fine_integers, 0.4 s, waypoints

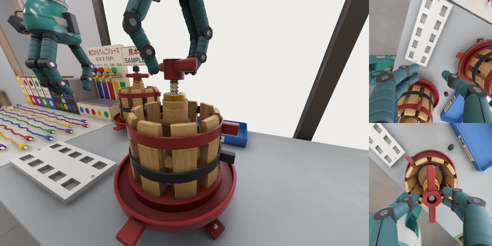R 369 169 260, 1 0 -100, 86 -51 1, 45, tips 0 -32 145, 12 31 147, -12 31 147. L 322 414 218, 0 -1 -100, 90 44 -1, 45, tips 0 31 145, 12 -30 147, -12 -31 147. Base. Head 30 23. Camera 189 46 248, 80 46 -38, 49 -87 0
36884,16918,25958,27297,15470,139,4510,0,-3165,14526,1152,3058,14656,-1152,3051,14657,32220,41355,21759,16659,26613,-117,4487,0,3143,14506,1152,-3050,14671,-1151,-3059,14662,0,0,0,5153,3934

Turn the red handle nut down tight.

39231,18564,26395,27296,15470,138,5913,0,-3944,14524,1152,3792,14654,-1151,3824,14655,32237,41395,21720,16657,26612,-115,4489,0,3154,14503,1151,-3061,14664,-1152,-3071,14656,-17,22,5,5163,3933
